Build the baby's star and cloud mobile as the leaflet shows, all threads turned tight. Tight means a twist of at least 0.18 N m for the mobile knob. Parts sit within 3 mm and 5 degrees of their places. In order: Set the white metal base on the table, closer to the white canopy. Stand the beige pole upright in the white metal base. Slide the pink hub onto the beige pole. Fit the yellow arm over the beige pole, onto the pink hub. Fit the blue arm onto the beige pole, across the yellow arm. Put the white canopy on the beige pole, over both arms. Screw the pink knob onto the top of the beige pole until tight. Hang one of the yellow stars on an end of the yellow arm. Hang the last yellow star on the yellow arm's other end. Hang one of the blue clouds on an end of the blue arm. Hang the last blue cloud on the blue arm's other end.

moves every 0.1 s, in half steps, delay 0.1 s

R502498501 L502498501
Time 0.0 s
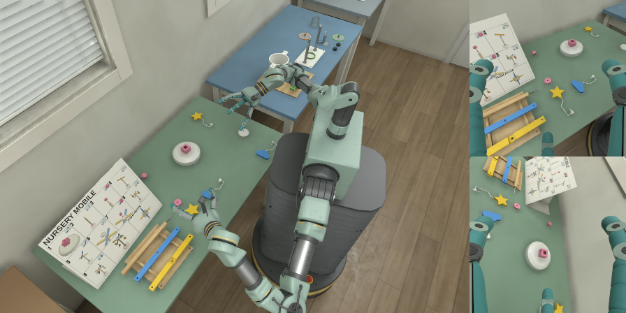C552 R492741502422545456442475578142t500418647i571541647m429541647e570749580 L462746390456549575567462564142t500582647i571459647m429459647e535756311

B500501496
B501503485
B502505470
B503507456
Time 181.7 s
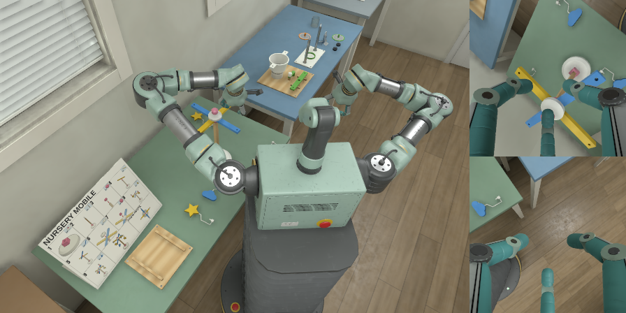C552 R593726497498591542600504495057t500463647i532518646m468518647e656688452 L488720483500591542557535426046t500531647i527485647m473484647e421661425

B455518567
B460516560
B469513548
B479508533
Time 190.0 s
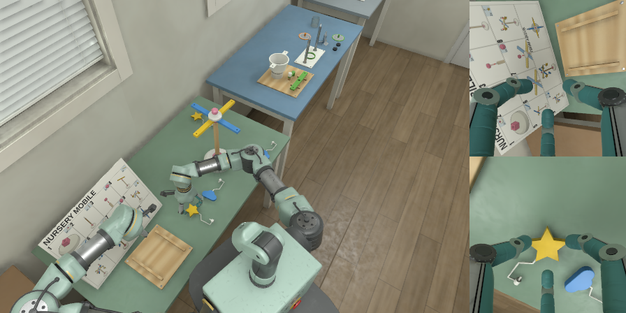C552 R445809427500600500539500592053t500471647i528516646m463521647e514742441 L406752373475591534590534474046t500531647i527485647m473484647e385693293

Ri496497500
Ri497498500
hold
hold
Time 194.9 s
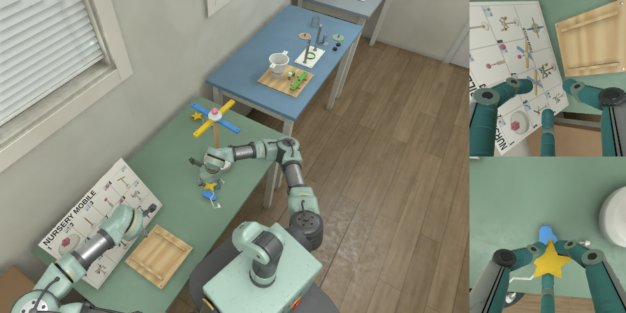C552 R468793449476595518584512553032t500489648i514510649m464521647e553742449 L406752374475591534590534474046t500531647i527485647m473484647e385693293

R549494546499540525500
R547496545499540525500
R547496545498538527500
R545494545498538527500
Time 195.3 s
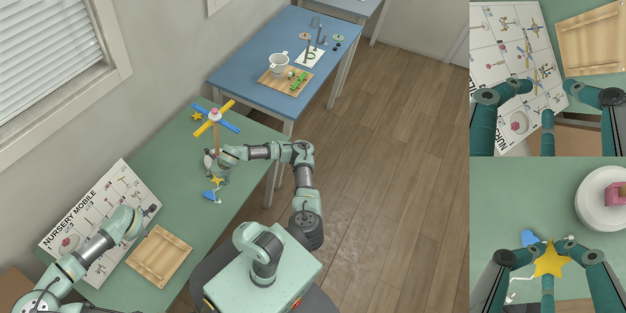C552 R476792458466591524591525532032t500489648i514510649m464521647e567746446 L406752374475591534590534474046t500531647i527485647m473484647e385693293

R545494545496538528500
R542492541496536528500
R542492541495536530500
R540492541495536530500
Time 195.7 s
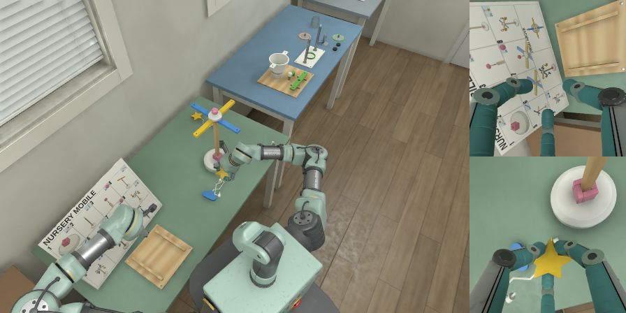C552 R483791466458585531590541510032t500489648i514510649m464521647e579748443 L406752374475591534590535474046t500531647i527485647m473484647e385693293

R538492540493536531500
R537490539492534533500
R537488539492532533500
R535488539492532533500
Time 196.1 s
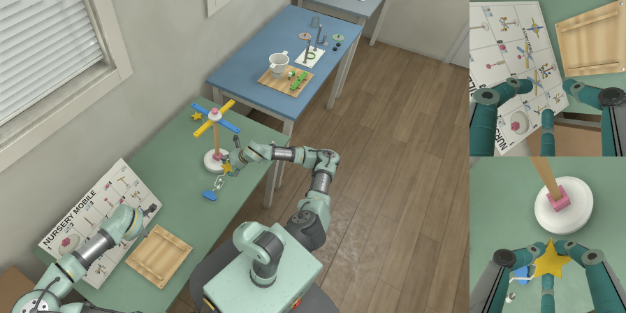C552 R489790473449578537581558489032t500489648i514510649m464521647e590749438 L406752374475591534590535474046t500531647i527485647m473484647e385693293

R533488538490532533500
R531486537487530534500
R531486537487530536500
R529484536487528536500
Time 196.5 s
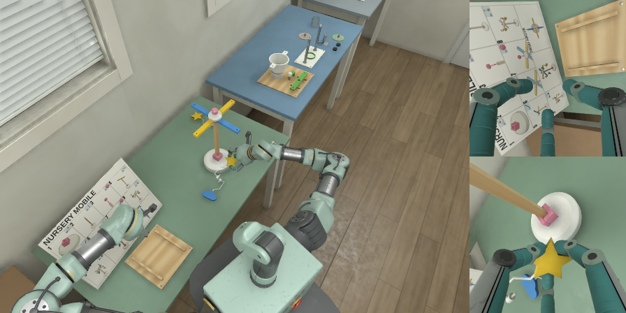C552 R495788481442569542564571471031t500489648i514510649m464521647e597748434 L406752374475591534590535474046t500531647i527485647m473484647e385693293

R528484534487528536500
R526482533487526536500
R526480533486526537500
R524480532486524537500
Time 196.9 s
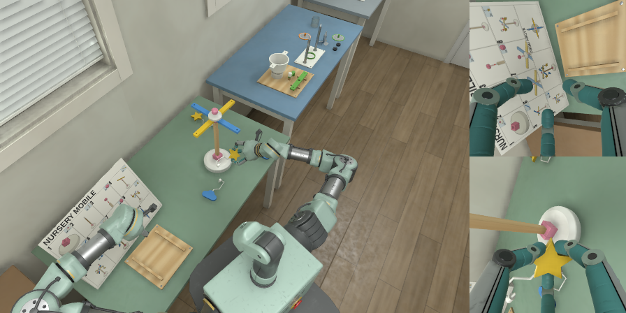C552 R499785487435560547541579456031t500489648i514510649m464521647e603748431 L406752374475591533590535474046t500531647i527485647m473484647e385693293

R522480532484524537500
R520478531484522537500
R519478530483522539500
R519478530483520541500
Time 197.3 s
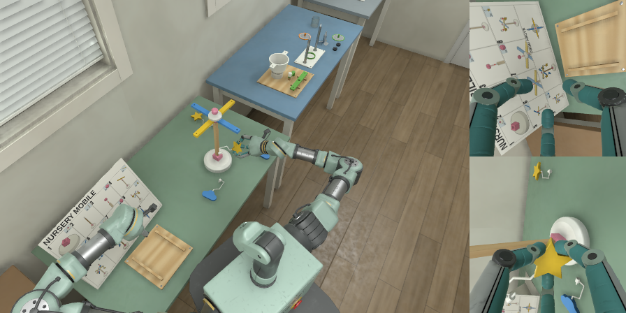C552 R503782494429548552513581442031t500489648i514510649m464521647e606748429 L406752374475591533590535474046t500531647i527485647m473484647e385693293

R517478530483518541500
R515476529483518541500
R513474528481516540500
R512472526481516540500
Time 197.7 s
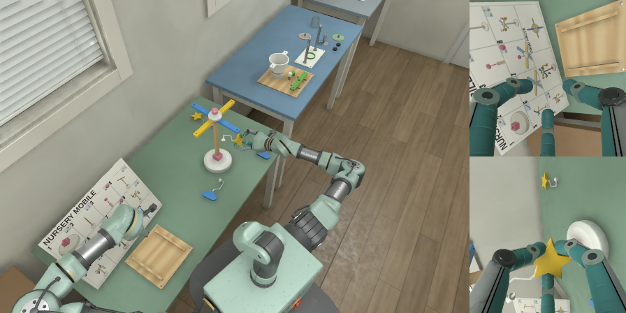C552 R506778499425538555490575434031t500489648i514510649m464521647e607750427 L406752374475591533590535474046t500531647i527485647m473484647e385693293

R511472528481514540500
R508474524480512542500e494514500
R507472526480512542500
R505470526480510542500
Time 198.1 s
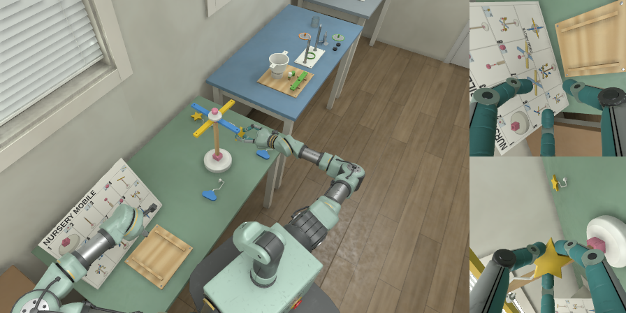C552 R507774505422526557468561428031t500489648i514510649m464521647e607753426 L406752374475591533590535474046t500531647i527485647m473484647e385693293

R502470524480508542500
R500472523482506538500e490460522
R499474521483506534500e488452526
R499474521483504534500e485462524
